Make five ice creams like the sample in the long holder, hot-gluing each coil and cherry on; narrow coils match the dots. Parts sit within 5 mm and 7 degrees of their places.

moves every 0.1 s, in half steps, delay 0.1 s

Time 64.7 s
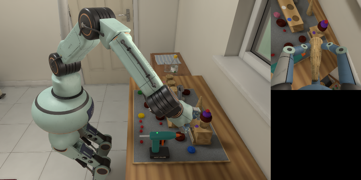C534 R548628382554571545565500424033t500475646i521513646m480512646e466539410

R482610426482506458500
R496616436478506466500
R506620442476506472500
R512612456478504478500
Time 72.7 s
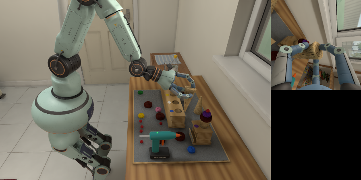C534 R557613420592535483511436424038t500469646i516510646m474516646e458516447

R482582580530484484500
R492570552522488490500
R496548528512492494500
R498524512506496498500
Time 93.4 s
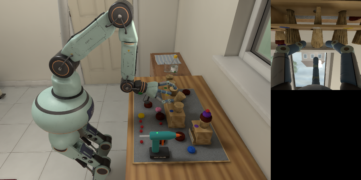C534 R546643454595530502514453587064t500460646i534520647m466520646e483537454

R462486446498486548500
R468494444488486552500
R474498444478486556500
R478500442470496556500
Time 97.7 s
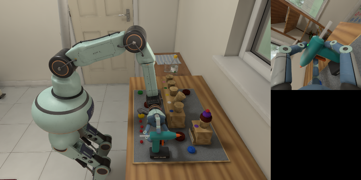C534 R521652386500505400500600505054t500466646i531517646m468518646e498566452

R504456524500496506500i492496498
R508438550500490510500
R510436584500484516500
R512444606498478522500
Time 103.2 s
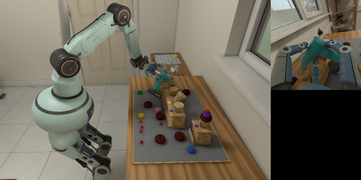C534 R536631480558503418447577465053t500468646i530517647m468518646e477550505

R502500502t500516495i476485490m526487490
Rt500516494i476485489m526488489
R500498502m523489490
Rt500516494i478485490m522489491
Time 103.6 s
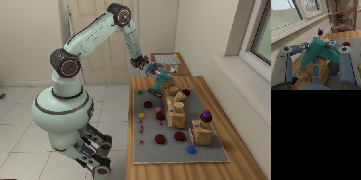C534 R537631481558503418447577465047t500470645i528517646m473517645e478550505

Rm521489491
Rt500513495i481486492m518491493
Rt500509497i486488494m514493495
Rt500507498i489490496m510495497
R500498500t500505499i491492497m508496498
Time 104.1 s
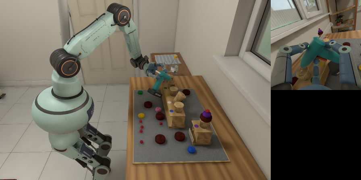C534 R537630481558503418447577465048t500469645i529516646m472517645e477550505

R500494500t500504499i492494498m507497499
R500488500t500503499i493495498m507498499
R498484496i494495498m507498498
R496484482500502498500t500502499i494496498m507498498
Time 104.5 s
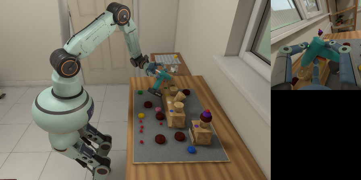C534 R537629481558503418447577465051t500468646i529516647m469518647e477549505

R494484460502506496500i495496498m506498498
R490486422506512494500
R483486386508520488500t500501500
R479494370510524484500m507499499
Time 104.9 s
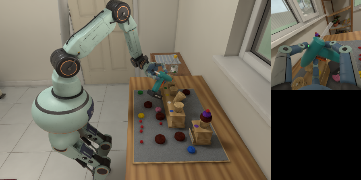C534 R535626468552503415448580471053t500468645i530517646m468518646e477545499

R477502368510526480500
R477510366512528476500i495497499
R477514366512528474500
R477518368510530470500
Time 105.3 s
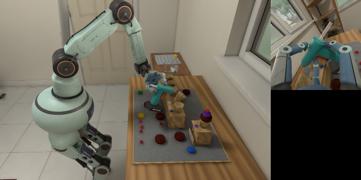C534 R530627438535504406458590489053t500468646i530517646m468519647e483542485

R479524368510530468500
R481532368508530466500
R479540372506530466500m507497499
R479552380504528468500
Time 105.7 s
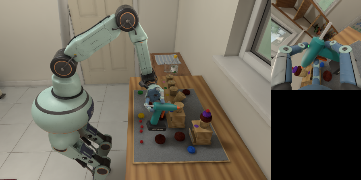C534 R525633408514505401481598502053t500468646i530517647m468520647e489547468

R484564392502526474500i494498499m507496498
R488570422502518482500
R492566456502510490500
R496544484
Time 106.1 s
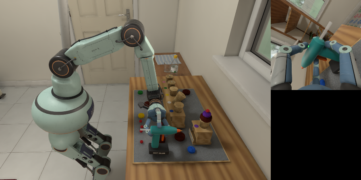C534 R521647387498506400499600506053t500469646i531517647m469519647e496559454

R500522498t501500500i495498499m505497499
Ri498500500m502500500
R502504504t500500499i500502500m499502500
Rt500498500i502503500m497504500
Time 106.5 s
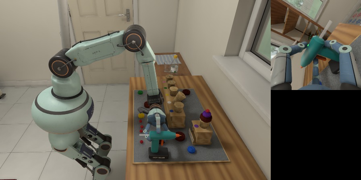C534 R521651386497506400500600506054t500467646i532516647m468518647e498565452

Rt500496500i503504500m495504500
Rt500491500i505506499m495503500
R500500500500500498500i503505499m497501500
Rt500495500i502504499
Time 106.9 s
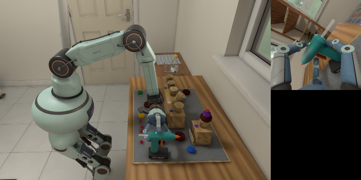C534 R521652387497506400499600506068t500460646i538521647m464522646e498565452

Rt500499501i500501500m499500500
Ri499499500
R502502500
R502504502
R502504512
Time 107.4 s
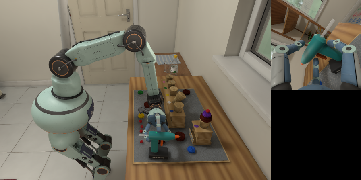C534 R521652387497506400500600506070t500457647i538522647m463522646e498565452

R500500528502500500500
R500496558510502500500
R500492586520504500500t500499500
R498490606536510496500
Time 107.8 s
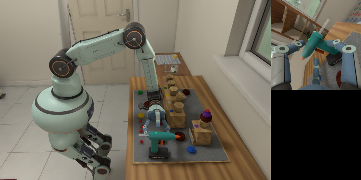C534 R521652396496511401500599511070t500457647i538522647m463522646e498563457

R497494614552516492500t500503500i496498500m503498500
R495498612562520488500t500504499m504497499
R494502604566522484500t500503500m503498500
R496504600568524482500t500503499i496498499m504498499
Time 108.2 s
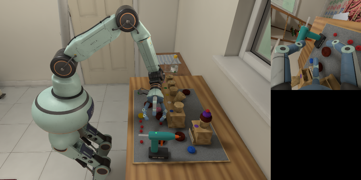C534 R520652421488549414510587548064t500460646i535520647m466520646e489547468

R496506596568524482500t500501500i499500500m500500501
R496510596568524480500
R496514598568524478500t500499501
R494518606566522476500i501500500
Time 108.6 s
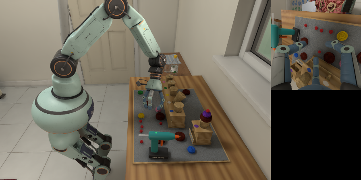C534 R519655443486586450531551580062t500461646i533520646m466520647e478532467

R494524610560522476500
R494534610552520480500
R496542600540514484500
R496540570526510490500
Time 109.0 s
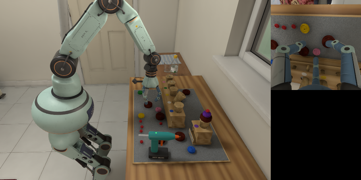C534 R517662468497599490548510587063t500461647i534520646m466520647e473527466

R498532538516506496500
R500518514
hold
hold
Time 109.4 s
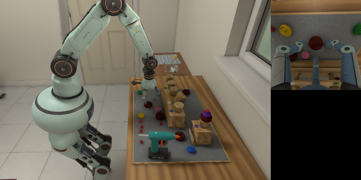C534 R517667476500600499551501586063t500461647i534520646m466520647e475529468

hold
R500500500500502500500
hold
hold
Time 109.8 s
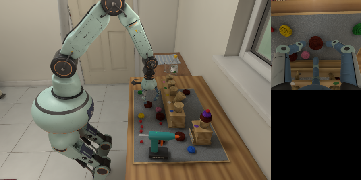C534 R517667476500600500552500585063t500461647i534520646m466520647e475529468

R500508500
R500520500
R500534500
R500540500
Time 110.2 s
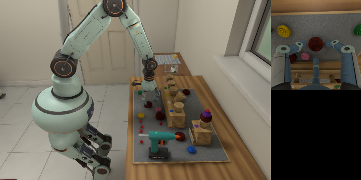C534 R517670476500600500552500585063t500461647i534520646m466520647e477531468

R502532500
R500520500t500506500i496498500m505497500
hold
Rt500506500i496498500m505497500
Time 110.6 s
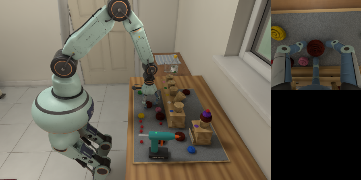C534 R517676476500600500552500585058t500464647i533519646m468518647e481535469

R500500500t500506500i496498500m505497500
Rt500506500i496498500m505497500
Rt500502499i499499500m502499499
Rt500505498i495497499m506496498
Rt500508497i490494497m510494496
